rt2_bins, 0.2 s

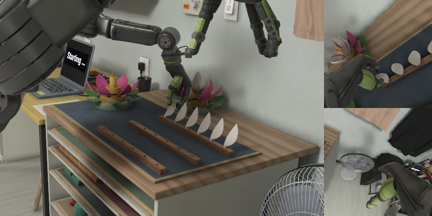R 422 -379 386, 0 -1 -100, 100 0 0, 96, tips 15 -12 123, 21 106 124, 4 106 125, -13 107 122, -28 104 102. L 492 362 73, -34 -16 -93, -84 -38 38, 20, tips 14 -29 124, 24 -65 125, 6 -64 126, -10 -40 66, -21 -39 60. Base. Camera 199 -1031 493, 17 94 -29, 99 -17 4

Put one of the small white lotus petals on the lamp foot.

0 128 128 128 128 128 128 0 128 128 128 128 128 128 128 128 128 128 128 128 128 128 128 126 127 121 128 128 128 200 128 128 128 128 128 128 128 128 128 128 128 128 128 128 128 128 128 128
